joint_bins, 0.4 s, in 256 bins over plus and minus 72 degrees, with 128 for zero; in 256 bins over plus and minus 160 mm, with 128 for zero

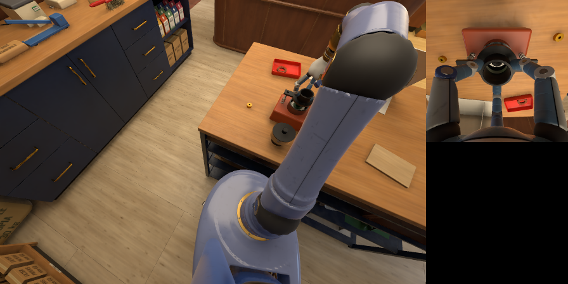R joints 6 24 -17 84 7 73 -61, 521 -150 165, 0 1 -100, 80 60 0, 50, tips 0 -34 146, 29 17 146, -27 16 146. Torso joints 462. Base. Head 8 62. Camera 4 160 627, 47 6 -88, 14 -99 0

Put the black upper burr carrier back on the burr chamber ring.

128 128 128 129 128 127 129 63 128 128 128 128 128 128 128 128 128 128 128 128 128 128 128
